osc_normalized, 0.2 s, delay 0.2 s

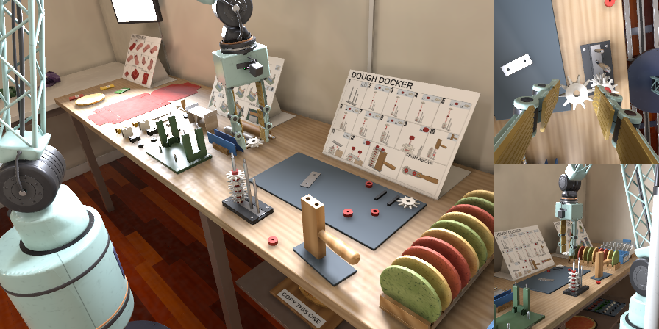R 545 -265 218, 2 -1 -100, -95 30 -2, 54. Camera -23 -1017 672, 50 71 -50, 76 -63 -13

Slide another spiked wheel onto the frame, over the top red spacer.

[-0.093, 0.052, -0.033, 0.003, 0.005, -0.003, 0.49]
